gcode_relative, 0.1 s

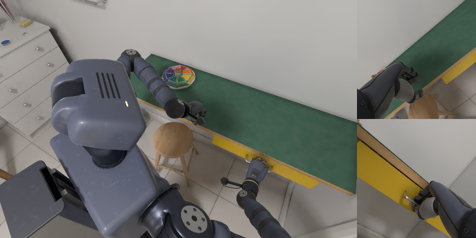R 538 -200 756, 62 17 -76, 72 25 65, 0, tips 14 38 123, 20 49 124, 4 49 123, -13 51 121, -28 51 109. L 453 90 901, 11 -5 -99, -98 -16 -11, 25, tips 15 -27 125, 21 -67 125, 4 -67 125, -13 -67 122, -28 -69 109. Base. Camera 39 -277 1643, 38 47 -80, 74 -67 -5

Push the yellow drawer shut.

T1 M100 (thumb) -2.0 -15.5 7.0
T1 M100 (index) 0.5 5.6 2.5
T1 M100 (middle) -0.5 2.0 1.0
T1 M100 (ring) 0.1 2.0 1.1
T1 M100 (little) -1.2 2.7 0.2
T2 G91 G1 X0.0 Y0.0 Z0.0 A0.0 B0.0 C0.0 S25.1
